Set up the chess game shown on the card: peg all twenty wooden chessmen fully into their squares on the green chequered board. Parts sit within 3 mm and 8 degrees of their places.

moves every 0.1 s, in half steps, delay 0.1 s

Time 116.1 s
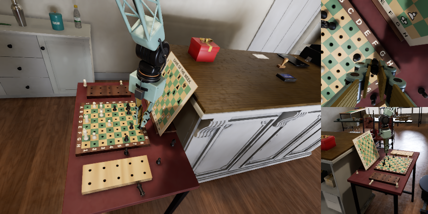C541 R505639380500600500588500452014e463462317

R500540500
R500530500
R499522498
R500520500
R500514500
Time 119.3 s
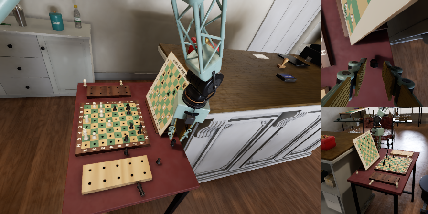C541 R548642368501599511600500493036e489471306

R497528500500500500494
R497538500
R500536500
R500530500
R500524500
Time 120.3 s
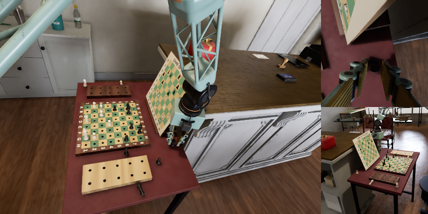C541 R548652368501599511600500493030e493476310

hold
hold
hold
hold
R500498500500500500492
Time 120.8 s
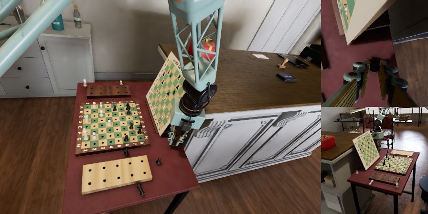C541 R548652368501599510600500493019e493476310

R498482501
R494460500500502500500
R477440491500510500500
R456436482500520500500
R439448481500530500500
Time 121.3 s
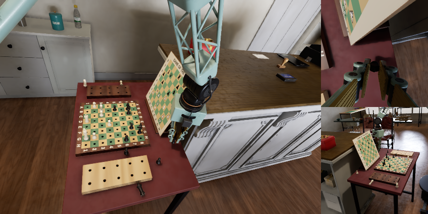C541 R546645368501599511600500490019e489471307

R431468483498534501500
R429486487497536503500
R429494490497536503500
R431498495497536503500
R432500503500536503500
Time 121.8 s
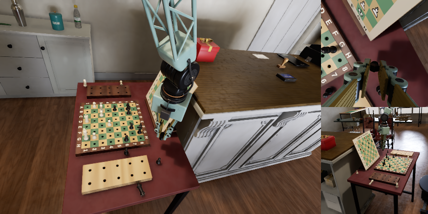C541 R529637363506599510592499460019e475459303

R433500507500536503500
R434500511500536503500
R435502516500536503500
R436502520500536503500
R438500526500536503500
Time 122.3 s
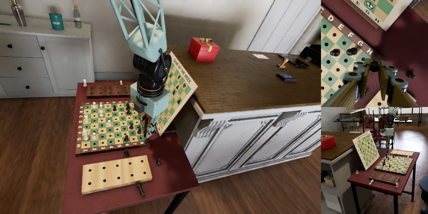C541 R511637366508599508574499432019e464456306

R438500531500536503500
R440500537501536502500
R441500542501536502500
R445500543501534502500
R448500544500532503500
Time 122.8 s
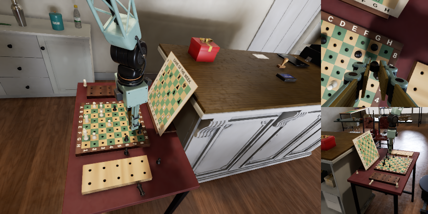C541 R493637375510599504544499410019e451456315

R461500538501526502500
R473502527501518502500
R488502513
hold
hold
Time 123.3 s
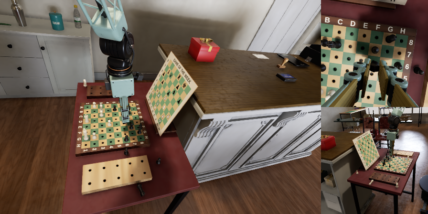C541 R486637383511599502528499404019e447457319

hold
hold
R500514500
R500532500
R498546501
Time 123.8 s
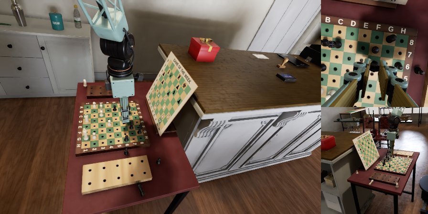C541 R486638382510599503528500404019e448457319

R499546498
R499538498
R500530500
R500522500
R500524497
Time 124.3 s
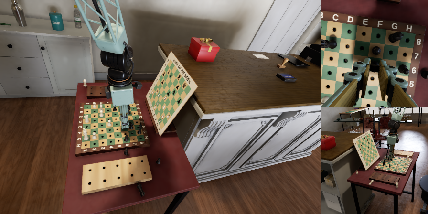C541 R486649383511599504529501404019e451464326

R500518497
hold
hold
hold
R500506497498500501510
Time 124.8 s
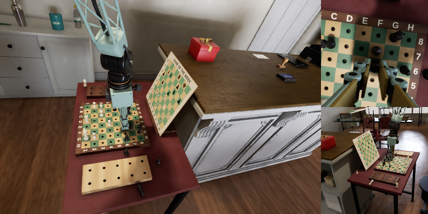C541 R486650383510599504529501404019e451464326

R500502497498500501508
hold
R500498500
R501478502499500498500
R500454500
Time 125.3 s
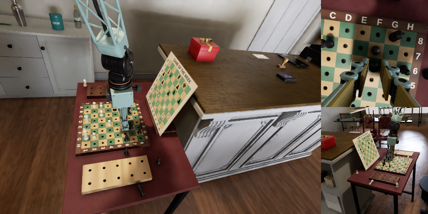C541 R486650383510599503528500404027e451463325

R499438498
R502436493
R507452465498500504500
R516474435498502507503
R523498410496500508500
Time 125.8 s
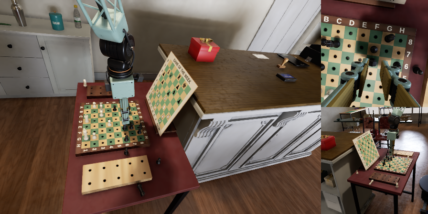C541 R487636378509600503529500404027e449455314

R526510400495500509500
R524528401495500509500
R522542411496500508500
R516544435497500505500
R509538461495502504500
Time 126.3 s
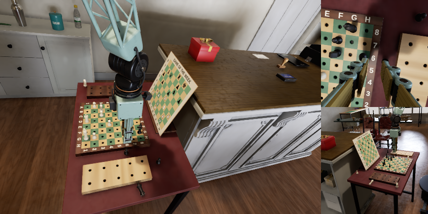C541 R493642354501600502529502404030e460454306

R503522485
R502508496
hold
hold
R500518500500500500491
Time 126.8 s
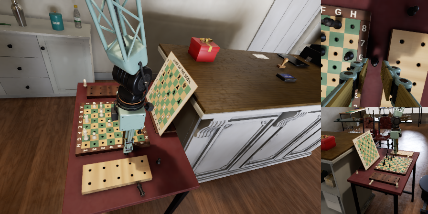C541 R493646350500600500528500404030e462456308

R500534500
R500540500
R500528500
R500514500
hold
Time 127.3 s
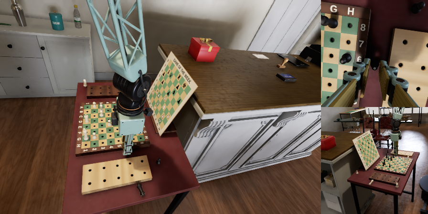C541 R493653350500600500528500404021e465460312

hold
R500500500500500500489
hold
hold
hold
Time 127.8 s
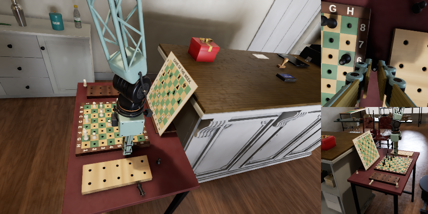C541 R493654350500600500528500404012e466461313

R500496500500500500495
R498480501
R497458505
R490436522500504500504
R482424541500508500500
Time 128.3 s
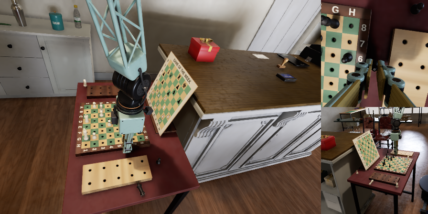C541 R493649351500600501528501404011e464458310

R470434564497512500500
R460456583498516501500
R455480595498518501500
R455492598501518502500
R455500598504518502500
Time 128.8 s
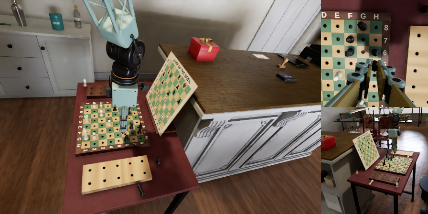C541 R484635371501600498514498401011e449455314

R457502589504516502500
R466502568504512502500
R477502548504508502500
R489502525
R496500508504502502500
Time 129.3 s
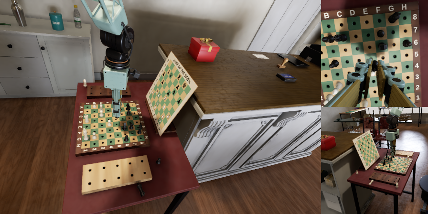C541 R475635389501600499503499400011e445459322

hold
hold
R500518500
R500540500
R500558503
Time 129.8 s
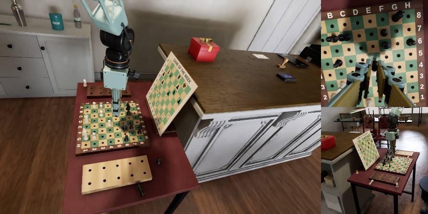C541 R475637389500600500502500400011e446460324

R500560500
R500550500
R499536498
R500524500
R500522500
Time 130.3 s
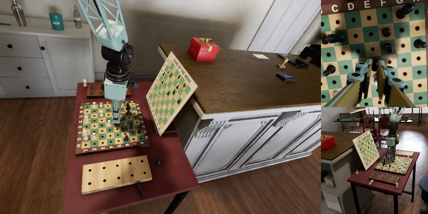C541 R475650389500600500502500400011e449467330

R500518500
hold
hold
R500506500500500500510
R500502500500500500509
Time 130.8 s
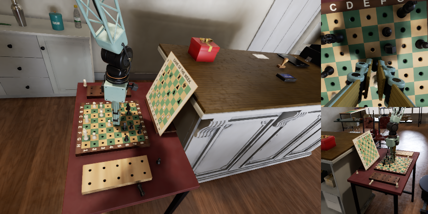C541 R475651389500600500502500400012e449467331

hold
R500496500
R500478500
R500458500
R501440504
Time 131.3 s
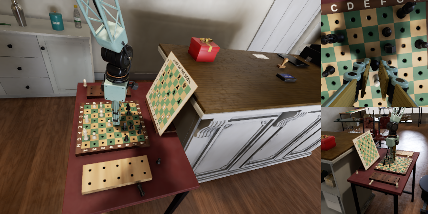C541 R475649389500600500502500400020e449466330

R505434512
R515450540499504498500
R526474572499506496509
R530496595499508496500
R526500603499508496500
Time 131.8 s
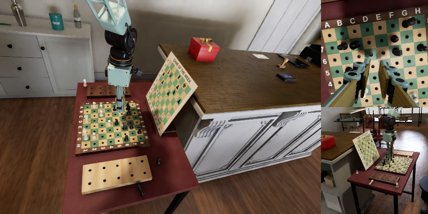C541 R480636402502600500499500400020e447465329

R525502607502508496500
R522504610503508495500
R520502608503508495500
R520502608502506493500
R523504608502506493500
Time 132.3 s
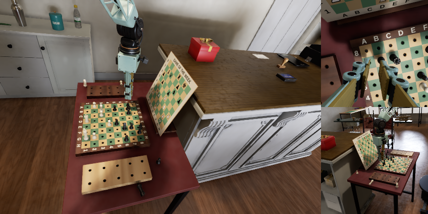C541 R486636430505600497491498400030e448480344

R525502607505508493500
R532504606505508493500
R536504603505508493500
R545508600505508493500
R554512596505508493500
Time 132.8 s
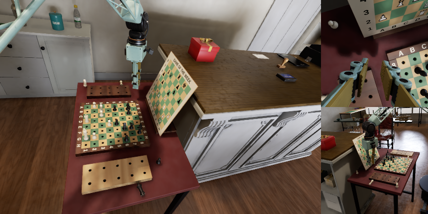C541 R493636454508600496485498401030e450496357

R566516588505508493500
R574522582505506493500
R579526569505506493500
R576534556503506495500
R559534539503504495500
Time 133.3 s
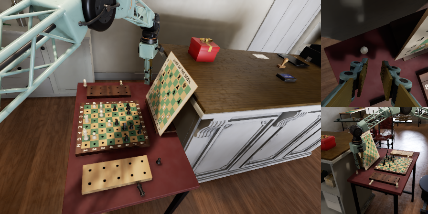C541 R512641476512599495478498403030e460533372

R540532526503502495500
R522518513
hold
hold
hold
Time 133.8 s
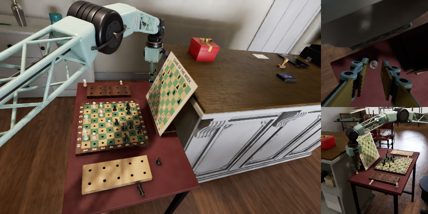C541 R518646479513599496477499403030e463543375

R500518500502500499491
R500532500
R500538500
R501530502
R500516500
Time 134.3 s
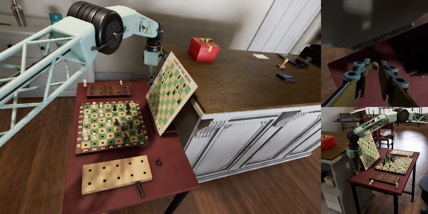C541 R518652479514599497477500403021e463544375

R500508500
hold
R500500500500500500489
R500500500
hold
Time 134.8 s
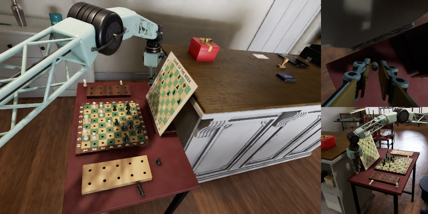C541 R518653479514599497477500403015e463544375

hold
hold
hold
R500496500500500500495
R500480500
R497458497
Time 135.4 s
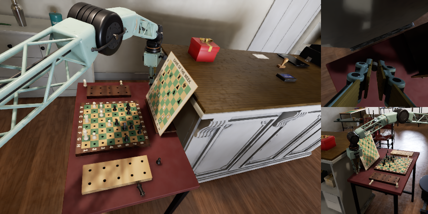C541 R518653479514599497477500403011e463543375

R486434483500500500504
R472420466
R458426449
R450446437
R445468426
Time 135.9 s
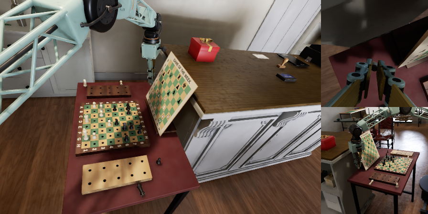C541 R511636471515599498477502403011e457515366

R442476418
R441484411
R444492409
R449498405
R450500403
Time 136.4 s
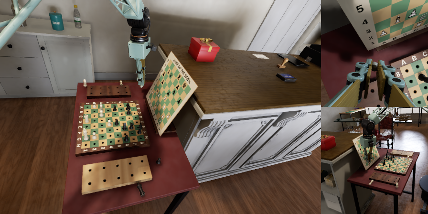C541 R496632449515599499477503403011e448488352

R455500402
R456500401
R460500400
R462500399
R465500399
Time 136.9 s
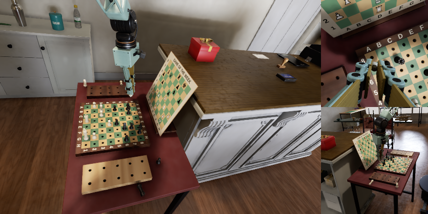C541 R484632423515599499477503403011e442470337

R465502399
R466500398
R469500398
R471500397
R472502398
